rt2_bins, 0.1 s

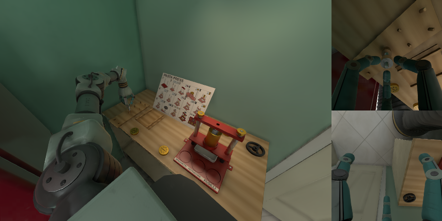R 399 -287 191, 0 0 -100, 37 93 0, 142, tips 0 -82 147, 71 41 147, -71 41 147. L 381 738 96, -1 0 -100, 100 -8 -1, 34, tips 0 26 146, 21 -12 145, -21 -12 145. Base. Head 44 39. Camera 87 60 594, 56 53 -64, 69 -72 0

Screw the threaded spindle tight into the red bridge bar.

0 128 128 128 128 128 128 0 128 128 128 128 128 128 128 128 128 128 128 127 128 128 128 180 128 128 128 128 128 128 128 128 128 128 128 128 128 128
